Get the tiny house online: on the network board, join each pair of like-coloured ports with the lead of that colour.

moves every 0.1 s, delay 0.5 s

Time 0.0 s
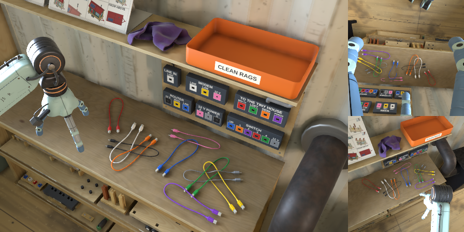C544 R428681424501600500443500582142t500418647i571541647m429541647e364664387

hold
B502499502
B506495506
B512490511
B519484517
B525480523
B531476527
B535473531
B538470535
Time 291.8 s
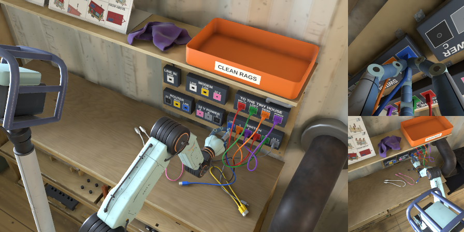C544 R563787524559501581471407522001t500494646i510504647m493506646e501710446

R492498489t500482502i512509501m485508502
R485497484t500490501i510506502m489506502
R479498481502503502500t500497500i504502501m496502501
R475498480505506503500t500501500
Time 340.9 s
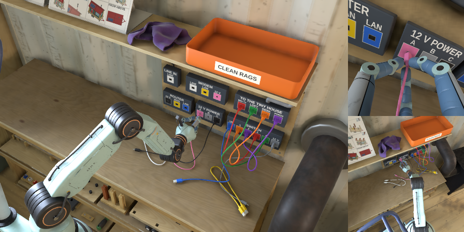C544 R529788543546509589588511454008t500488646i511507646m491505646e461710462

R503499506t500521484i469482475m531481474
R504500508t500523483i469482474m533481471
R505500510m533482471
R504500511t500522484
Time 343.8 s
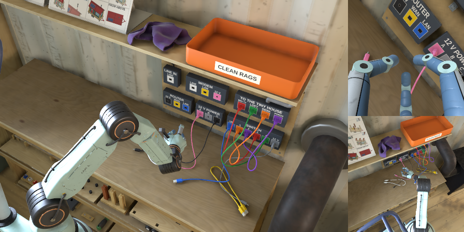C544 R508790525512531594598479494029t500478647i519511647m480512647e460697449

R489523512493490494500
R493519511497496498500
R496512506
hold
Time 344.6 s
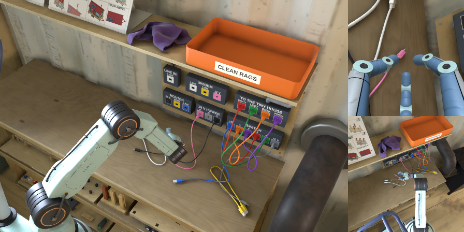C544 R496807530485557581584464541029t500478647i519511647m480512647e460701454

R501515520
R498520524
R497519522500501500500
R498515515
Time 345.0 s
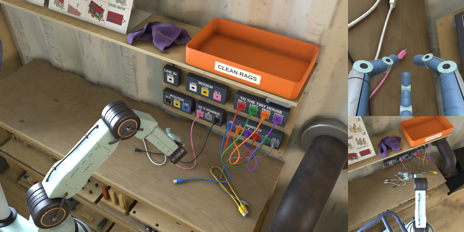C544 R496807530486557581584464541029t500478647i519511647m480512647e460702455

R499510507
R499505502
hold
hold
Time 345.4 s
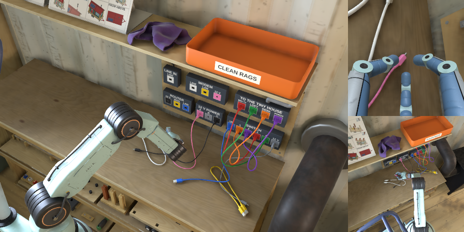C544 R496814539486558580584464541029t500478647i519511647m480512647e461707459

R499502499t500512500i490494500m508493500
Rt500503499i495497498m503496499
R499503499t500507497i490494495m508493496
Rt500510495i486492492m512491493
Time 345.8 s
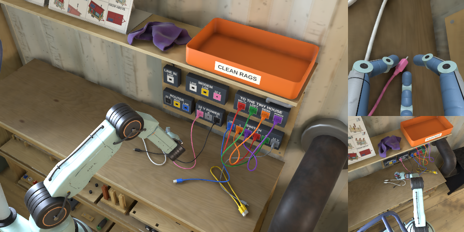C544 R495817542487558580584464540028t500478647i519511647m482512646e462711462

R500502499t500507498i492495497m507494497
Rt500503500i499499501m502497500
R500501500t500503500m502495499
Rt500504499i501500501m504494498
R500499500t500504498i498499499m506492496
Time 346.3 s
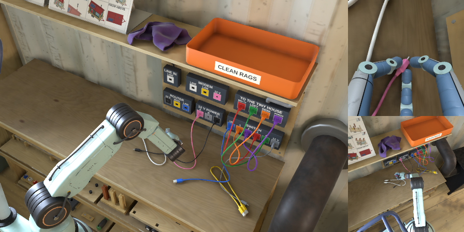C544 R495818541487558580584464540014t500484645i512507645m488508645e462711463

R500497500t500505497i497498498m507492495
R500497500t500505498i498499499m505493496
R500498500t500503499i503502502m501495499
Ri502502501m502495498
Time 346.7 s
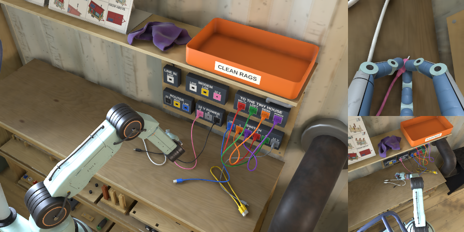C544 R495818541487558580584464540006t500487645i506504643m490509646e462712462

Ri503502501m501495498
R501498500m502495498
R503491500
R505482500500501499500
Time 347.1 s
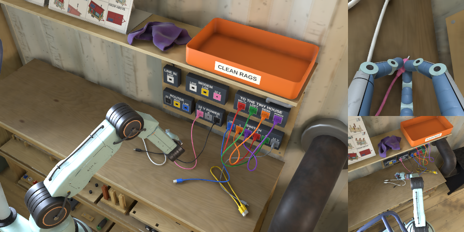C544 R495818541487558580584464540005t500487646i505503642m491508645e462711462

R509473497499504494500
R513467494498507487500
R514465493496510482500
R514468492494512479500
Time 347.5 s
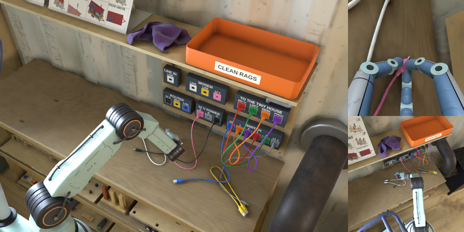C544 R495817541487558580584464540008t500486646i508505644m489508645e462711462

R516468491493512478500t500504498i498499500m504495498
R518467491493512479500t500505497i497498499m505494497
R520465490493512481500t500506497i496498498m507494496
R523463489493511482500t500507496i496497497m508493495
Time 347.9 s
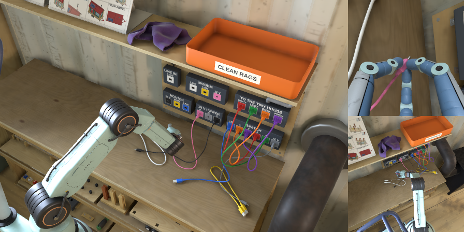C544 R499806540497560580583456535008t500486646i508505644m489508646e457701459

R526460489496510483500t500508496i496498497m508492494
R529458489499509484500i497498498m508491494
R531459491501509484500
R533461493501510483500t500508496i498499499
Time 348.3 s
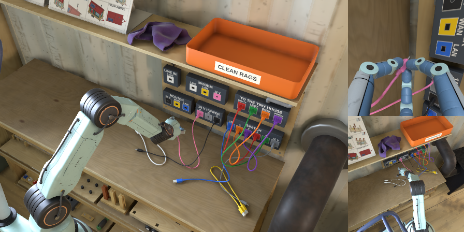C544 R507792536530562572571434527007t500486646i507504644m489508646e444688455

R534463497501511482500
R534466501500511483500
R532473507500509487500
R528480512501506491500
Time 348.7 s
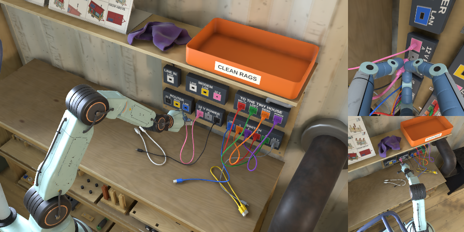C544 R519774531556555562556420521004t500487645i504502641m490508645e437680450

R521488515501503495500
R514494515
R507498509t500505498i502502502m504492497
hold
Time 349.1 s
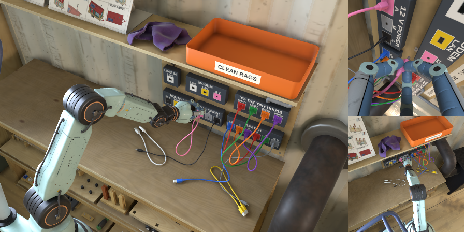C544 R534757529576538553537408513004t500487645i504502641m490508645e436680450

hold
Rt500505498m503494498
Rt500504498i502501501m502495498
hold
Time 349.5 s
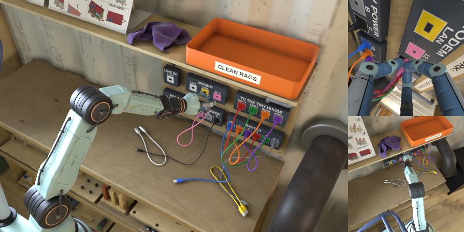C544 R543751535582531549530405510004t500487645i504502641m490508645e440684454

hold
R501499503499499500500
R502499508498496501500
R503499508
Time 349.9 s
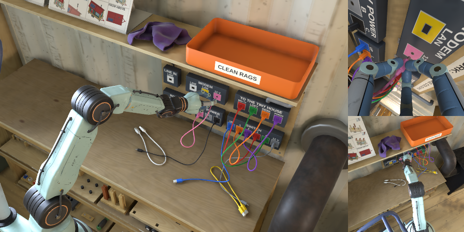C544 R544751535582531549530405510006t500486646i506504643m489507646e440685455

R503500504499498501500
R502499502
R502499501500500500500
R503500501
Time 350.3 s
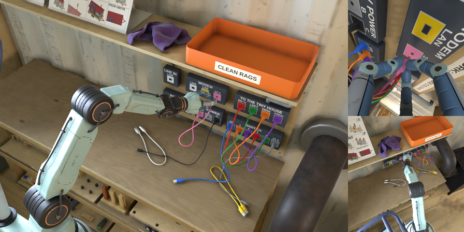C544 R544751536581531549530405511008t500486646i507505644m489507646e440685455

hold
R502500502i499499499m505495497
R503500502t500506498i498498499m506495497
Rt500507497i497498498m508494496
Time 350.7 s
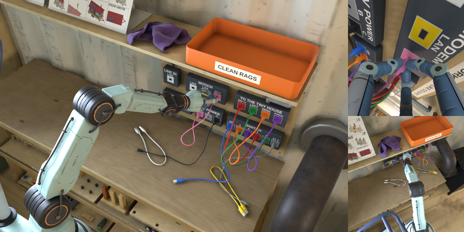C544 R545750538579533552530406514008t500486646i507505644m488507646e441686455

R502500503i496498498m509494495
Rt500508496i496498497m510493494
R501500504t500509496i497498498m510492494
hold
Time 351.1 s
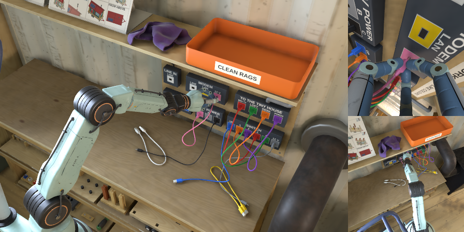C544 R546751538579533551530406514008t500486646i507505644m488507646e442686455

hold
hold
hold
hold
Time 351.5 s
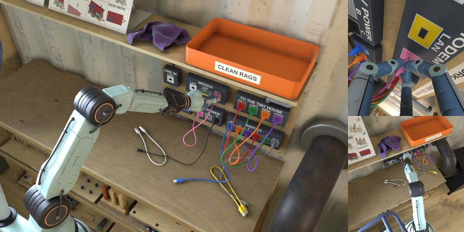C544 R546750538579533551531406513004t500487646i504503642m489507645e442686455

R502501503t500510495i497498498m511491493
R501501504500503500500t500511495i496498498m513490492
R500501504500506500500
R500501505499507500500t500511494
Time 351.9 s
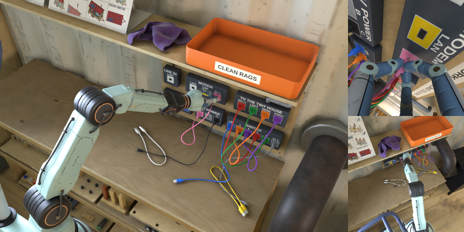C544 R546750539579533551530406514004t500487646i503502641m490507645e442687456

R501501504499506500500i496497497
R501502503500504500500m513490491
R501503503
R501503503
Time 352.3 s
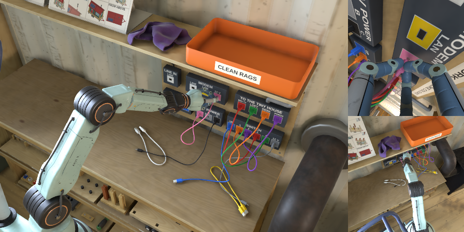C544 R546750539581533549531406512003t500487645i503502641m490507645e442687456

R501502503
R501501503
R501500503
R502500503
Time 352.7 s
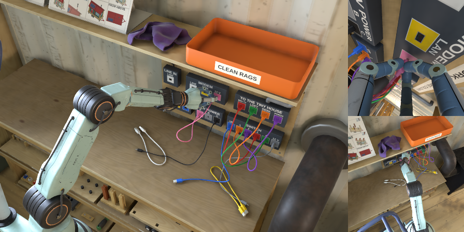C544 R545750539584533543532406510003t500487645i503502641m490507645e441688458

R503500502
R503501502i497498498m512490492
hold
R502502502
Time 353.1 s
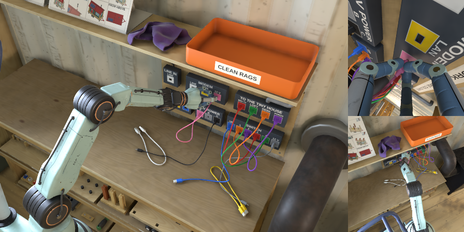C544 R545750540584533542532406510003t500487645i503502641m490507645e441688459

hold
hold
hold
R501501501
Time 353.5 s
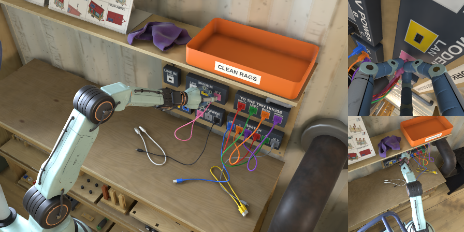C544 R545750540584533542532406510003t500487645i503502641m490507645e441688459

hold
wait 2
R500500500
hold
hold
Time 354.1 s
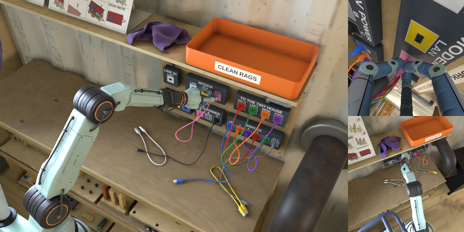C544 R545750540584533542532406510003t500487645i503502641m490507645e441688458

hold
R501501501t499511495i497499499
R501502502t500505498i499499500m506495497
R502502502t500499500i501500500m500500501
Rt500498500i502501500m498501500
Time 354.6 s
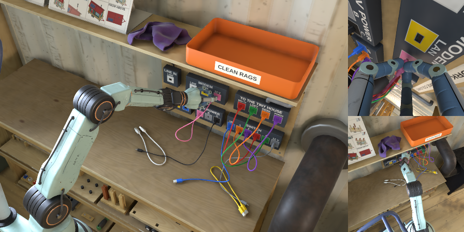C544 R545750540584533543532406510003t500487645i503502641m490507645e440688458

Rt500497500i503502500m498501500
R502501499502497498500
R501502497503494497500
R500502496504493498500
R500502496505492498500
R501502495504492497500
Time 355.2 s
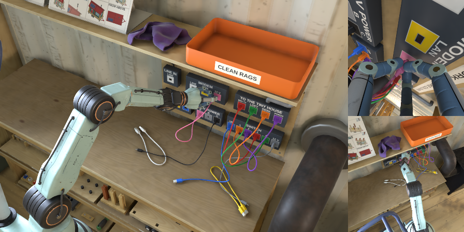C544 R545751540584533543532406510006t500486646i503502641m489509646e441688459

R500502495504492497500
R499502495505492498500
R500502495505492498500
R501503493506489496500
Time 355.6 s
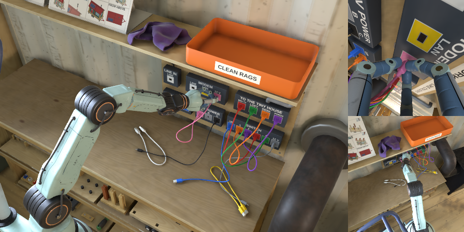C544 R546751539582529550528405509010t500484646i506504641m487509645e442688457

R500504491508486495500
R500505491509484495500
R501505493508485495500i499499499
R501503496505491497500
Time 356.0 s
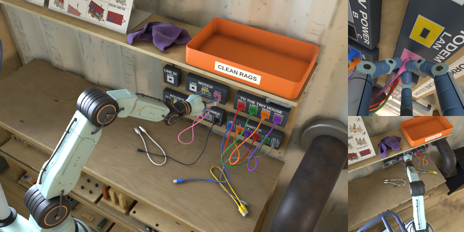C544 R545752538576522561524403505010t500484646i506504642m487509645e444687454

hold
Ri498498499
Ri499499500
hold
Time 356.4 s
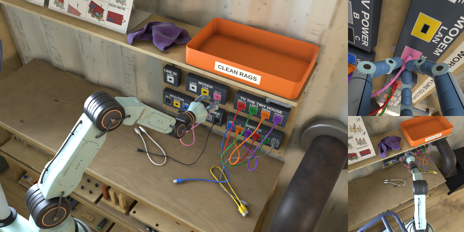C544 R545753535564510576517401499011t500484646i507505642m487509645e450690451

hold
hold
R501501499t500503501i508505505m501498501
R501502498
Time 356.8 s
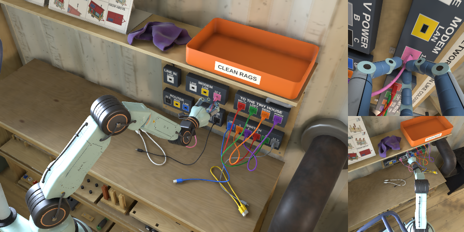C544 R545754534558505581515401496010t500484646i506504641m487509645e454692451

R501502498t500503501m502498501
Rt500505500m503498500
Rt500505500m504497500
Rt500505500i504502502m504497500
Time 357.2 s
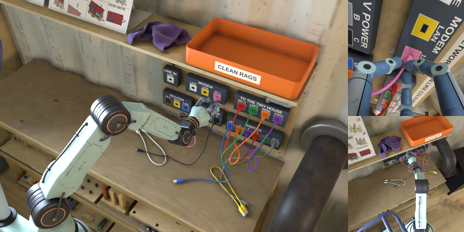C544 R545754534558505581515401496010t500484646i506504642m487509645e454692451

R500497502t500505500m504498500
R500495503t500505500m504498500
R500494504t500506500m504497500
R501495504t500501500m501499500
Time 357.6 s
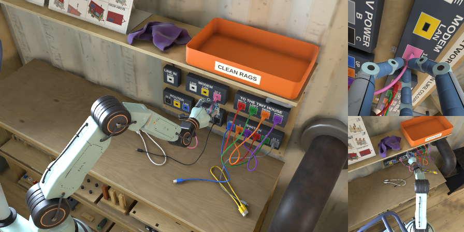C544 R545754533558505581515401496009t500487647i510507644m489507646e454692450

R502496505t500511494i487492494m513493492
R503498507t500520487i475485484m524486481
R504499509t500526481i468481475m532481471
R504500510
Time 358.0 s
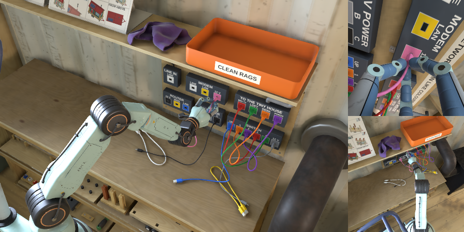C544 R545753533558505581515401496004t500493647i513508646m493504647e454692450

R505500512i470483476
R506500513
R506499514
R506499514
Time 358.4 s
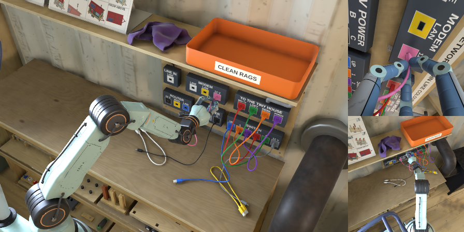C544 R545752534558505581515401496001t500496646i512507646m494504647e453692450

hold
hold
R504500507t500525482i471484477m531482472
R502501500500500500500t500516488i478488485m522487481
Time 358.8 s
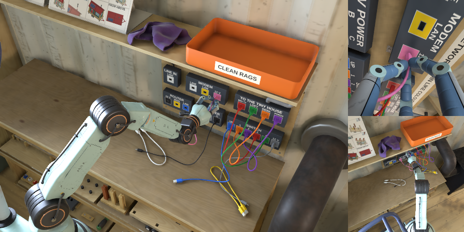C544 R546752534558506581515401496000t500496646i511506645m494504647e454692451

R500501498t500497497i494497496m503498494
R499501497t500484500i507504501m489506499
R493500490t500481501i509506501m486509500
R486498482t500484502i510507502m485510502
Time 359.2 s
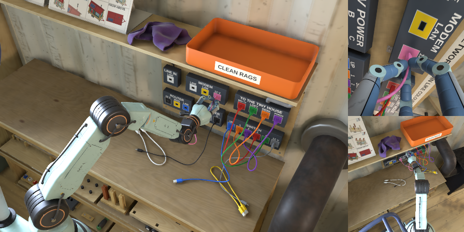C544 R546752534558506581515401496000t500496646i511506645m494503647e454693451

R478498477499499501500t500494501i505503501m493505502
R471502474498496502500m498501501
R466505472494489503500t500501500i499500500
R464508472490483506500t500501500m501499500
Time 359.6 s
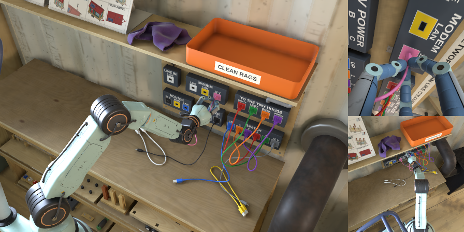C544 R546752534558506581515401496004t500491645i512506645m493503644e454692450

R466510476488479507500
R468512480487478508500
R471513483486477508500
R473512485486477508500
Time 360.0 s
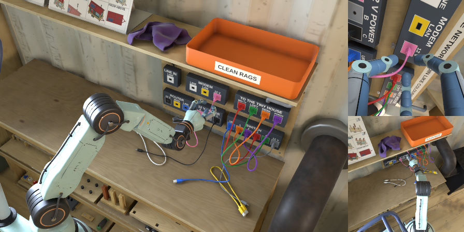C544 R537753524556508582516401498031t500477647i520512646m480512647e449685445

R474513486486477508500
R475513488487478508500
R476513488487478508500
R477513489486477508500
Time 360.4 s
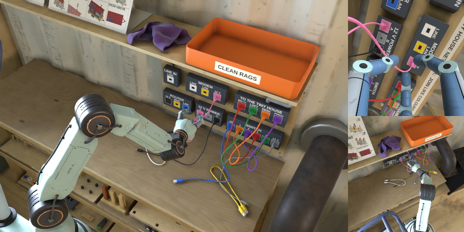C544 R521757514530526592523405520029t500477647i519512646m480511647e445679437

R477513490486477508500
R477514491486477508500
R476514491487478508500
R476514491487478508500
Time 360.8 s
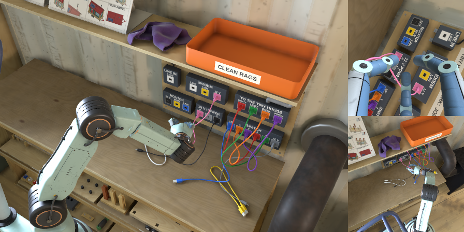C544 R509763508496546589522414546029t500478647i519512646m481511647e447680434

R475515492487478507500
R475516492487478507500
R473516492487478508500
R472517492487478508500
